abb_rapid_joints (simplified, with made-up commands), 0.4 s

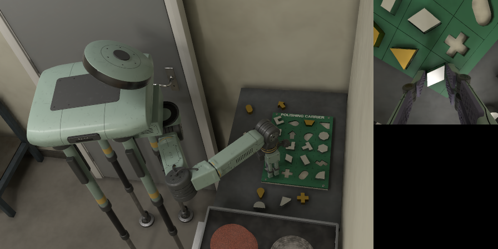R joints 84 107 -81 116 -71 90 15, 618 -164 36, 0 0 -100, 31 -95 0, 38. Torso joints 601. Base. Camera 557 -1157 1578, -14 63 -76, 98 -2 -19
MoveAbsJ [83.5,106.7,-81.2,115.9,-71.1,90.1,15.3], v10, fine, tool0;
g_MoveTo 37.6;
Set_torso [601.2];
Set_base [0.0,0.0,0.0];

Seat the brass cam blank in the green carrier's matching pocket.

MoveAbsJ [85.7,107.7,-77.0,114.2,-68.5,93.8,6.9], v100, fine, tool0;
g_MoveTo 40.6;
Set_base [-0.1,-0.1,0.0];
